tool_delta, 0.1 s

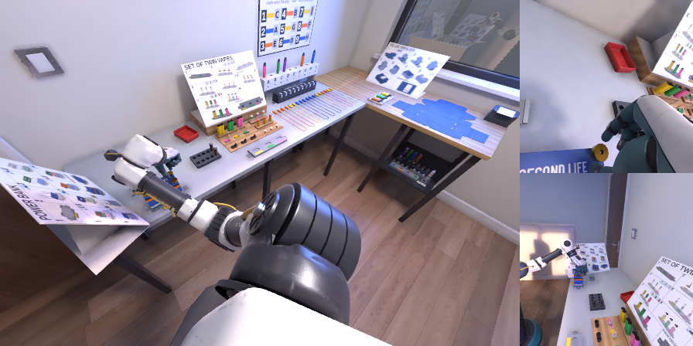R -328 542 487, 0 100 0, -11 0 99, 16, tips 15 25 125, 15 69 125, 6 44 74, -10 40 65, -21 39 60. Base. Head -69 47. Camera 647, 3 74 67, 100 -3 0

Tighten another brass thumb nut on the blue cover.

R499499485500500496499t500500500i500500500m500500500r500500500l500500500 B500500500
